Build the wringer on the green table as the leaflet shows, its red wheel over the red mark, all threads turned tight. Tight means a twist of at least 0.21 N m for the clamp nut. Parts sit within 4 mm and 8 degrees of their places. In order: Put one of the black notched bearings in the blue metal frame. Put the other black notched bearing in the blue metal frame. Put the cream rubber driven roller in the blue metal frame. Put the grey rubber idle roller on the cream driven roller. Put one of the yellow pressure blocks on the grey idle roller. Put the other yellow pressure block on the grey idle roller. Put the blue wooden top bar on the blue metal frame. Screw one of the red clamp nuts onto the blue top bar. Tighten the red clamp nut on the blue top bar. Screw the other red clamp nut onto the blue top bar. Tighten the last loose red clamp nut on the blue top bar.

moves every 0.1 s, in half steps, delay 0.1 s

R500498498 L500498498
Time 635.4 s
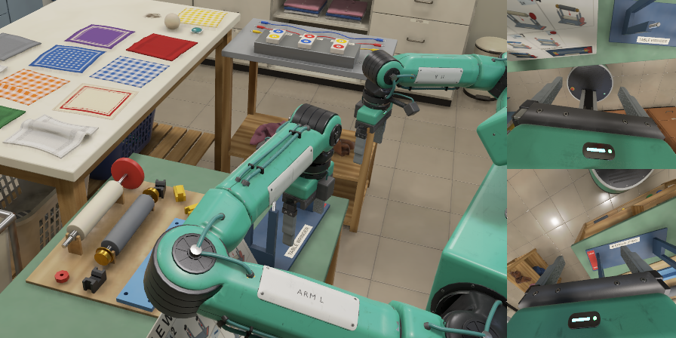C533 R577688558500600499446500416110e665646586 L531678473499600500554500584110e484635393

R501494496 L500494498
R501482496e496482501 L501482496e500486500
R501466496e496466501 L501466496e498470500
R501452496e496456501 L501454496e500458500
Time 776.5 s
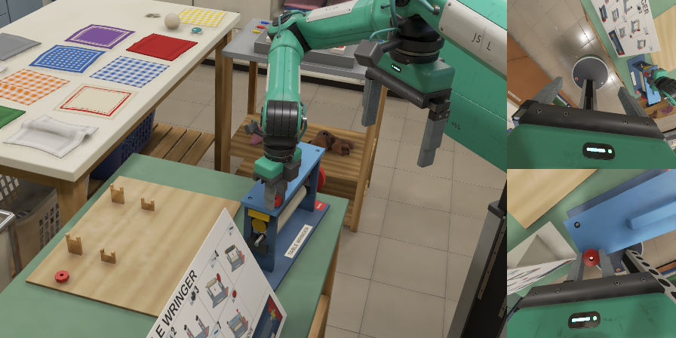C533 R520696512501600501571499571029e530631603 L553603428500600499451501587110e601560348

R509504490498530500510
R509502490
R506500493498496501500
R502496499498468501500
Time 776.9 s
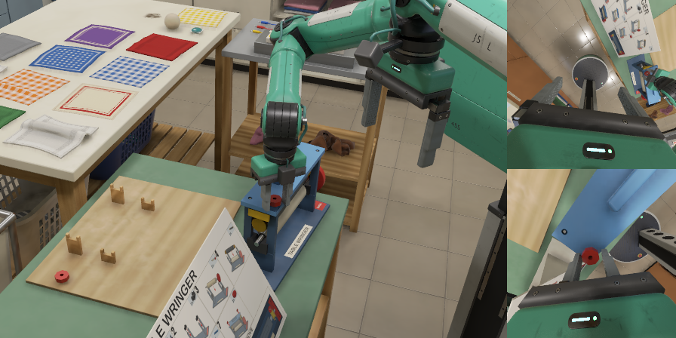C533 R521697511501600500590499544039e531634603 L553603428500600499451501587110e601560348

R501498502500438500500
R501498502500410500500e484480498
R502498500500392500500
R502498499500384500500
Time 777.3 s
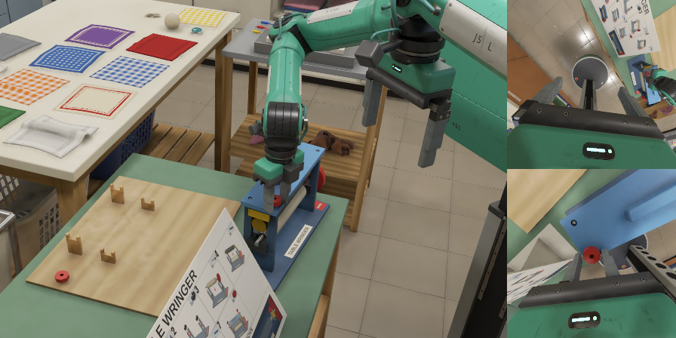C533 R521696511501600500563500578039e530631603 L553603428500600499451501587110e601560348

R504498499498384500500
R502498499498382500500
R500498498500382502500
R499498498500384502500
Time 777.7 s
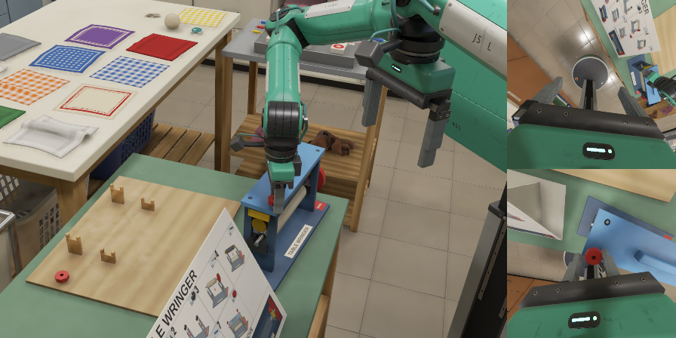C533 R522696512502600500479501598040e528627603 L553603428500600499451501587110e601560348

R501498496498384500500
R503498497500384500500e487484495
R503498497500382500500
R505498497498384500500
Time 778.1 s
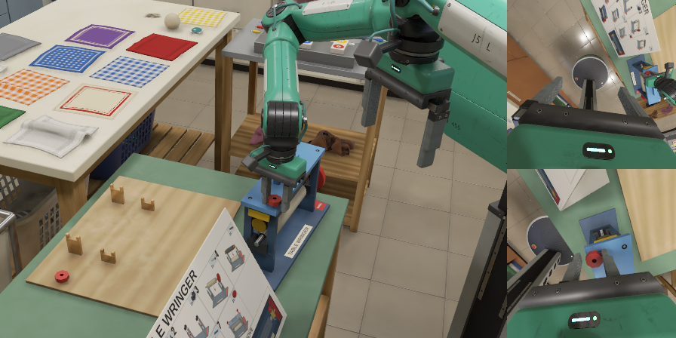C533 R521696512501600500411501545039e525624603 L553603428500600499451501587110e601560348

R504498499498384500500
R502498500500384500500
R502498500500382500500
R502498500500382500500
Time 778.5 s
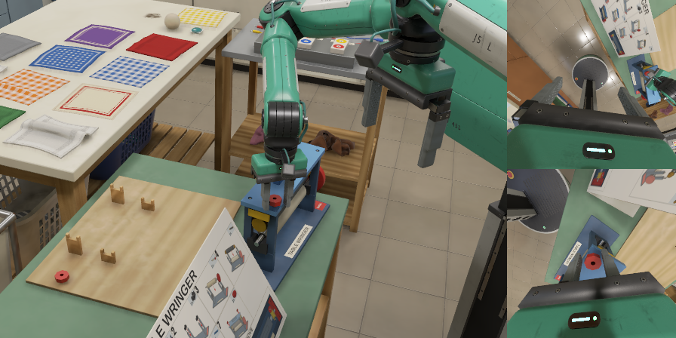C533 R521696511501600499409501459039e524621602 L553603428500600499451501587110e601560348

R502498500500384500500
R502498499500382500500e487484495
R502498499500382500500
R502498499500384500500
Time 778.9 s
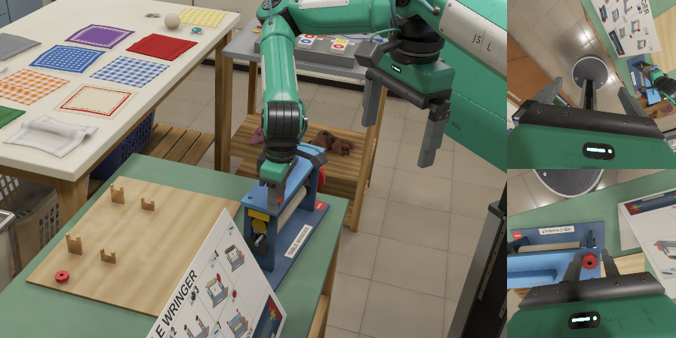C533 R521696511501600500475500403039e522618602 L553603428500600499451501587110e601560348

R502498499500382500500
R501498496498382501500
R501498496498386500500
R503496497500400500500
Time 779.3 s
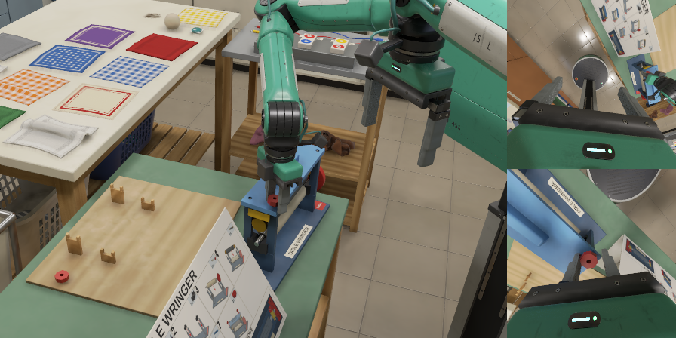C533 R521696512501600499560499420039e521616601 L553603428500600499451501587110e601560348

R503498497500420500500
R503498497500454500500
R504498499
hold
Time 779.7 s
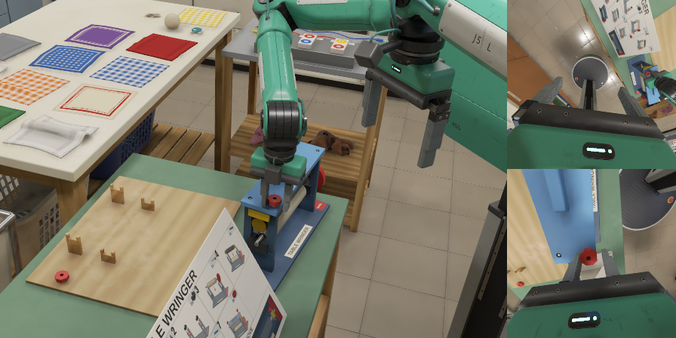C533 R521696511501600500594499466039e520615601 L553603428500600499451501587110e601560348

hold
R504498499500502500461
R504498499500508500500
R506498499500532500500
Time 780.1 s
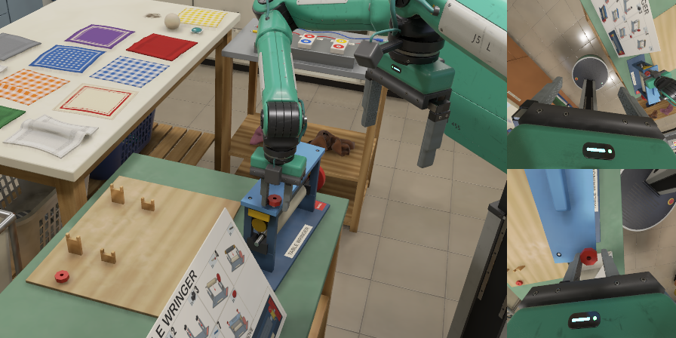C533 R520696511500600500594499466030e520615601 L553603428500600499451501587110e601560348

R513498499500560500500
R515498499500586498500e500506498
R515498497500600498500e500506500
R517498496498582500500
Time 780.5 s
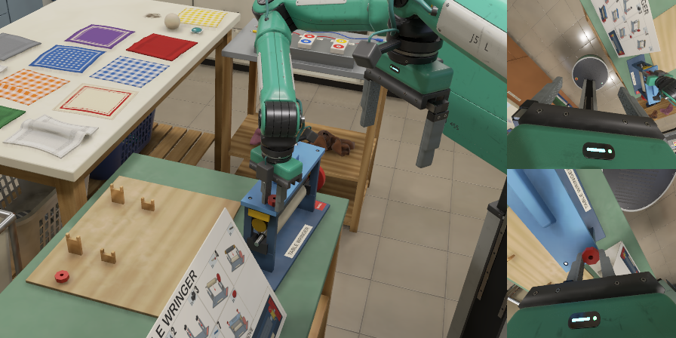C533 R519696512500600500566500425029e520615601 L553603428500600499451501587110e601560348

R518498494498556500500
R520498495499540498500
R520498493499538498500
R520498493499538498500
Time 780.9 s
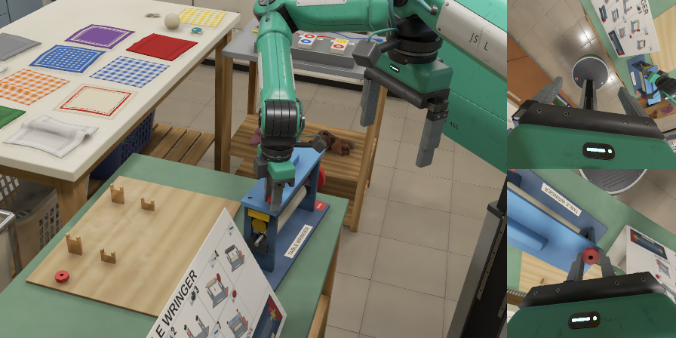C533 R519696512500600500529500404029e521616602 L553603428500600499451501587110e601560348

R520498493499538498500
R519498490499538496500
R519498490499536496500
R519498490499536498500
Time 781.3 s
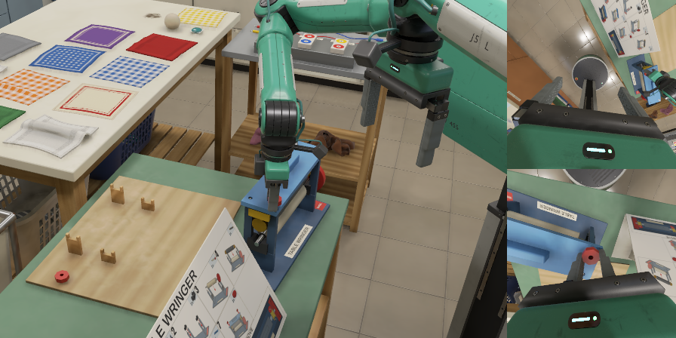C533 R519696513500600500501500400029e522617602 L553603428500600499451501587110e601560348

R521498489499538498500
R519498488499538498500
R519498488497542497500
R517498488497570497500
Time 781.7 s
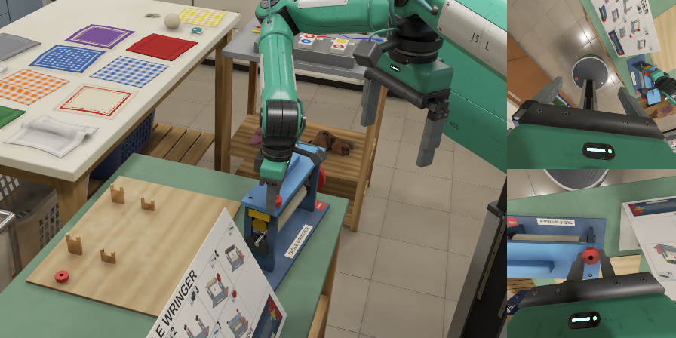C533 R519696513499600500472500404029e522618602 L553603428500600499451501587110e601560348

R518498486497598497500
R518498484497610497500e501514494
R517498481497612497500e499512494
R515498481496614499500
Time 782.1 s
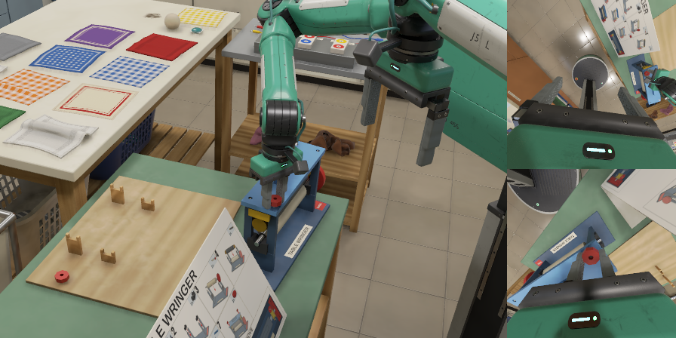C533 R520696514500600501415501447029e523620603 L553603429500600499452501587110e601560348

R513498479496612499500
R512498478496612499500
R510498478494612501500
R507498479495614503500
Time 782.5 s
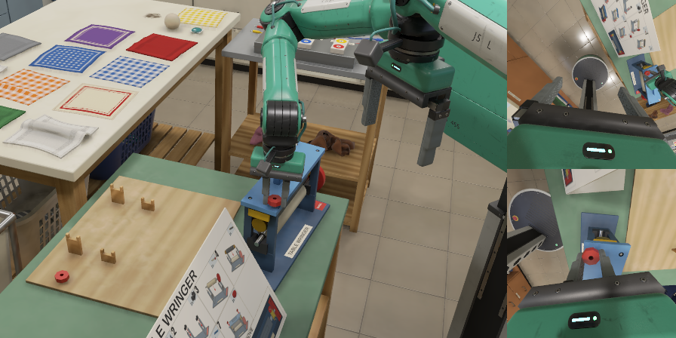C533 R521697514501600502404501529029e525622603 L553603429500600499451501587110e601560348

R505498479495612503500
R505498481495614503500
R502498482495614503500e507514498
R500498484498612501500e505514497
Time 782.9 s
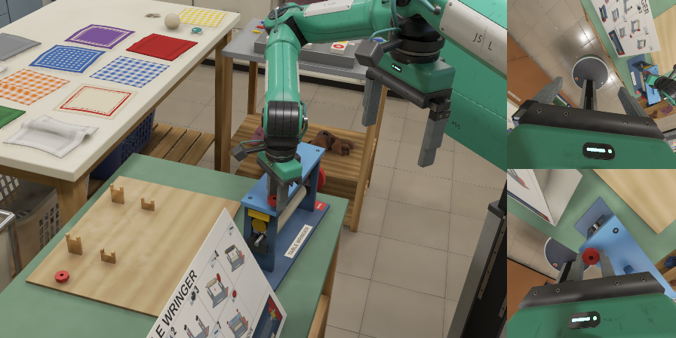C533 R521697513501600501460500592029e527626603 L553603428500600499451501587110e601560348

R499498485498612501500e507518498
R499498487497614503500e509518498
R500498490499614504500
R500498490500614502500
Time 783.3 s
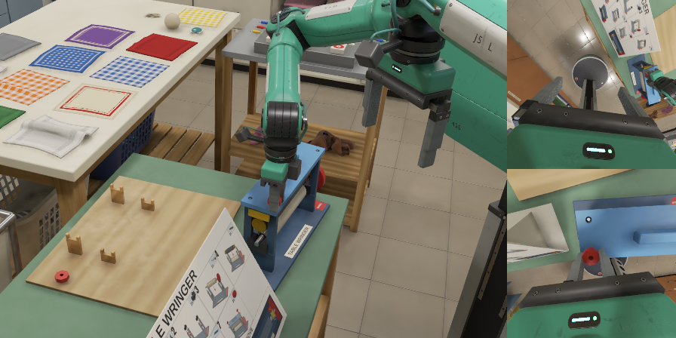C533 R521697512502600500543499590029e529629603 L553603428500600499451501587110e601560348

R502498492500606502500
R501498494500572502500
R503498495500534502510
hold
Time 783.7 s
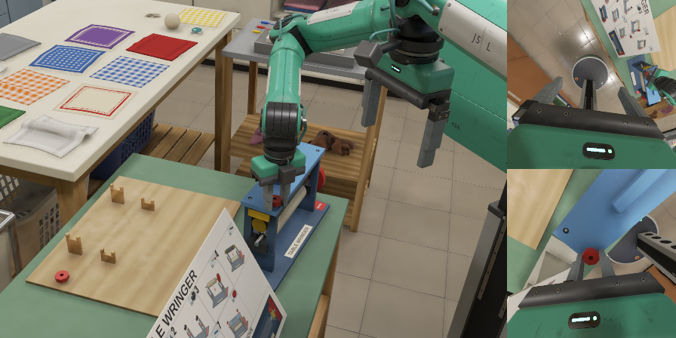C533 R521697512501600500588499547029e531633603 L553603428500600499451501587110e601560348

R505498497498494501500
R502498500500468502500
R502498500500438500500
R502498500500412500500
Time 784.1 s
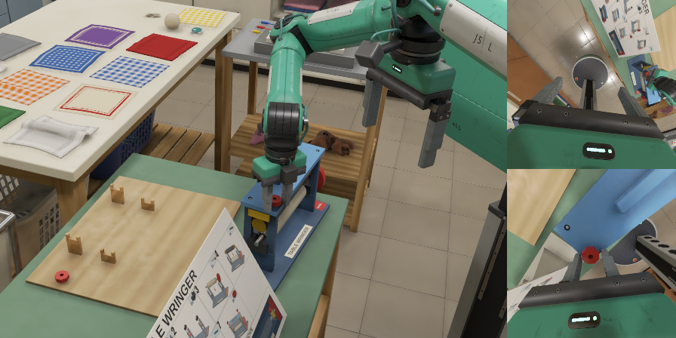C533 R521697511501600499580500560039e531632603 L553603428500600499451501587110e601560348

R500498500500392500500
R502498499500384500500
R502498499500384500500
R502498499498386501500e486480497
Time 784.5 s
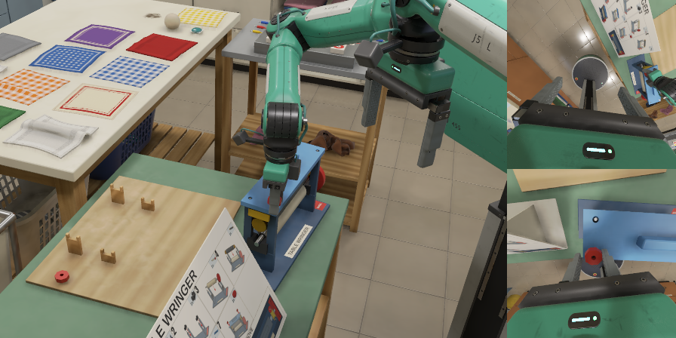C533 R521697511501600500511500599039e529629603 L553603428500600499451501587110e601560348

R502498499498386500500
R501498496500384500500
R501498496500382502500
R501498494498382501500
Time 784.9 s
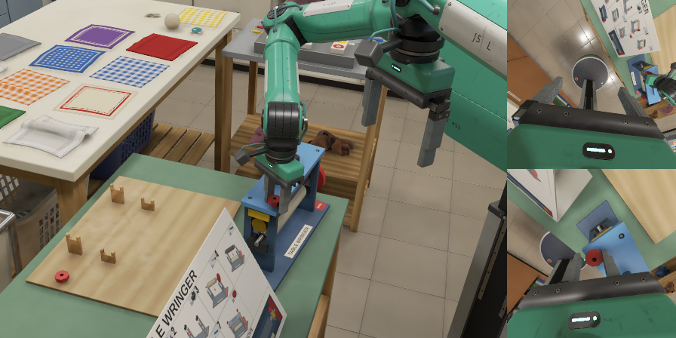C533 R521697512501600500430501572040e526625603 L553603428500600499451501587110e601560348

R503498497498384500500
R503496497500384500500
R504496499500384500500e487484495
R504498501500384500500
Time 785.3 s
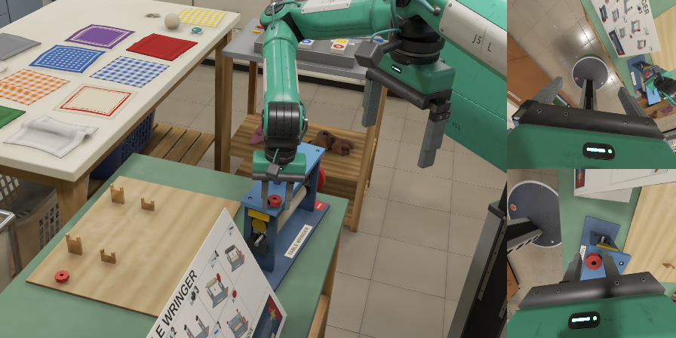C533 R521697511501600499400501491039e525623602 L553603428500600499451501587110e601560348

R502498500500386500500
R502498500500384500500
R502498500500384500500
R502498499500384500500
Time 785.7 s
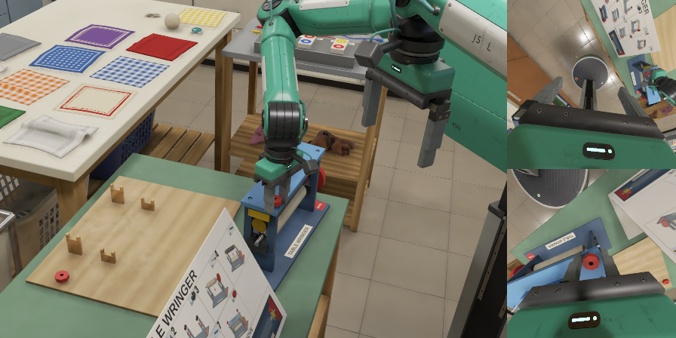C533 R521697511501600499444500417039e523620602 L553603428500600499451501587110e601560348

R502498499500384500500
R502498499500384500500
R500498498500382500500e489486495
R501498496500384500500
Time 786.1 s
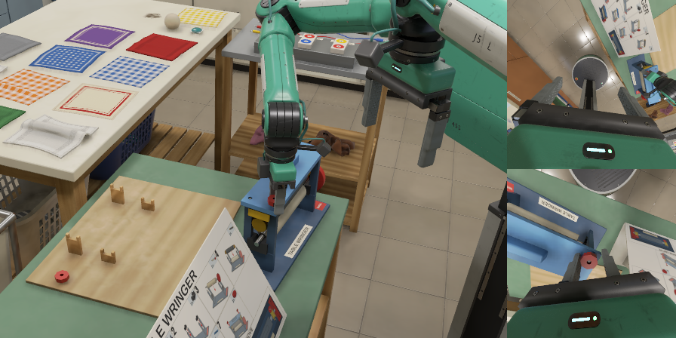C533 R521697512501600500529499404040e522618602 L553603428500600499451501587110e601560348

R501498496500386500500
R503498497498400500500
R503498497498420500500
R504498499500456500500
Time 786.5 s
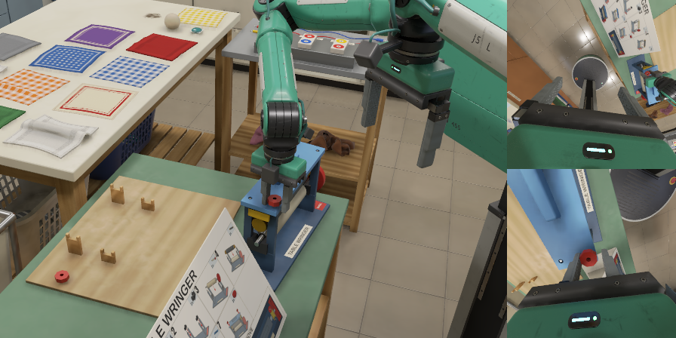C533 R521697511501600499589498454039e520615601 L553603428500600499451501587110e601560348

R504498499500484502500
hold
hold
R504498499500504500461
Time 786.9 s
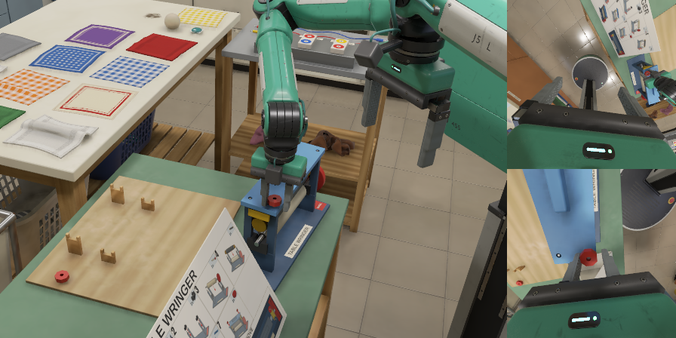C533 R521697511501600499594499466039e520615601 L553603428500600499451501587110e601560348

R504498499500510500500
R511498498500532498500
R513498497500560498500
R513498497500586498500
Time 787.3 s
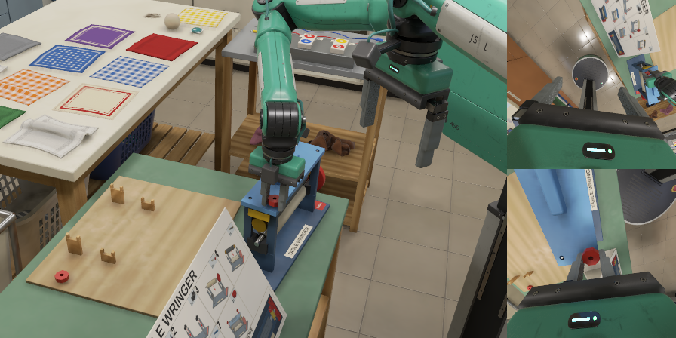C533 R520697512500600499587500450029e520615601 L553603428500600499451501587110e601560348

R515498497500600498500e500508498
R515498496499582498500
R518498494499556498500
R518498492499542498500
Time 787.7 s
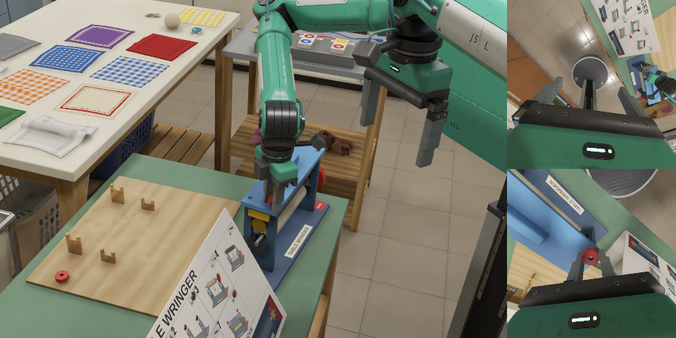C533 R519697512500600500541500409029e521616601 L553603428500600499451501587110e601560348

R518498492499538498500
R518498492499538498500
R519498490499538498500
R519498490499538498500
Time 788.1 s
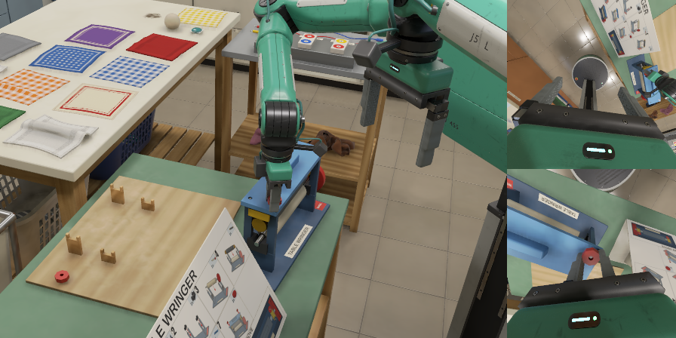C533 R519697513500600500513500401029e521617602 L553603428500600499451501587110e601560348

R519498490499538498500
R519498490499538498500
R519498488499538498500
R517498488499538498500
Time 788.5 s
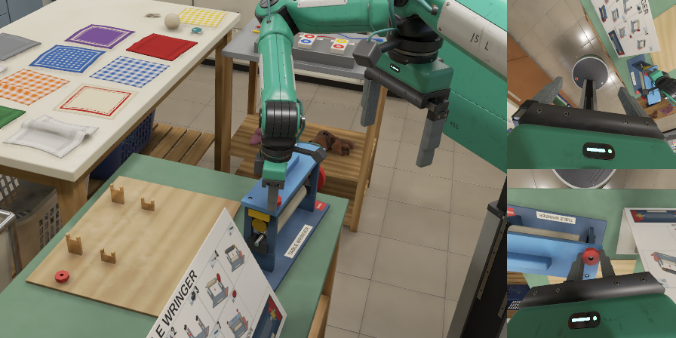C533 R519697513500600500485500401029e522618602 L553603428500600499451501587110e601560348

R517498488499544498500
R518498486499570498500
R518498486497592497500
R516498483497578497500
